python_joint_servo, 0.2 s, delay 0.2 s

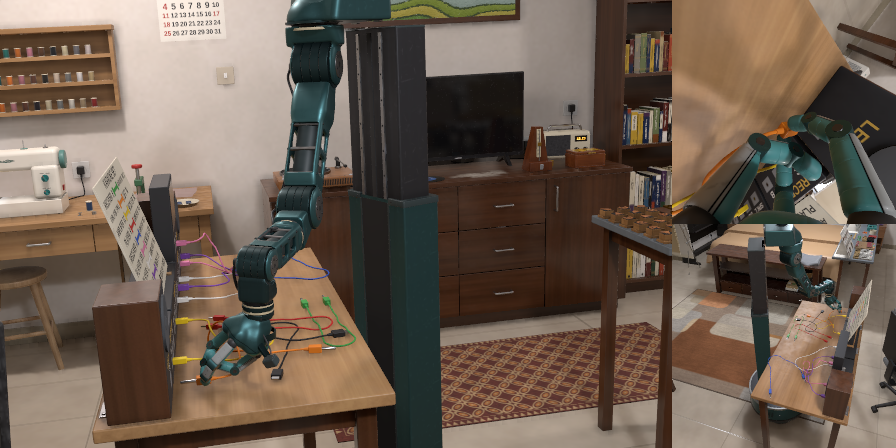R joints -41 25 62 -3 -87 65, 500 230 24, 61 -29 -73, 67 -29 68, 23, tips 0 29 106, 12 7 149, -13 8 150. Torso joints 742. Base. Camera 1009 1493 628, -53 -82 -23, -83 55 -5
arm.servo_j([-0.712, 0.439, 1.074, -0.056, -1.518, 1.139])
arm.gripper.move(0.023)
arm.move_thumb(0.000, 0.029, 0.106)
arm.move_index(0.012, 0.007, 0.149)
arm.move_middle(-0.013, 0.008, 0.150)
torso.move(0.742)
base.move(0.000, 0.000, 0.000)

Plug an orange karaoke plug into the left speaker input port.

arm.servo_j([-0.715, 0.457, 1.053, -0.056, -1.512, 1.142])
arm.gripper.move(0.008)
arm.move_index(-0.005, -0.003, 0.138)
arm.move_middle(0.004, -0.002, 0.138)
